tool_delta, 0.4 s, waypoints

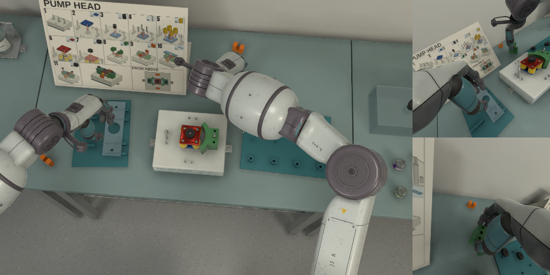R 71 1359 638, 0 100 0, 69 0 72, 44, tips 21 25 153, 33 90 155, 9 90 154. L -280 1282 458, 19 98 -7, -32 0 -95, 28, tips 22 -34 153, 34 -82 154, 9 -83 155. Base. Camera 1437, 1 95 32, 100 -1 0

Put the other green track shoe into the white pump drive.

R500407415501500466485t502524495i499487497m499489497 L500501500500500500499t500500500i500500501m500500500 B500500500
